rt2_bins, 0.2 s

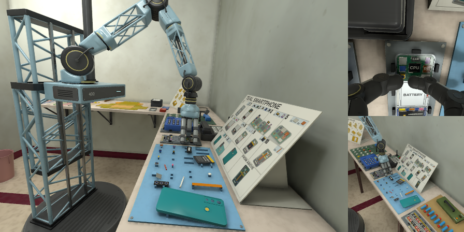R 609 138 18, 1 -6 -100, 21 -97 6, 7, tips 0 -17 158, 30 117 163, 0 13 160, -30 116 164. Camera 740 -684 314, -25 94 -22, 96 27 6

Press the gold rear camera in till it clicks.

0 129 122 128 120 125 128 243 128 128 128 128 131 126 128 128 128 128 129 127
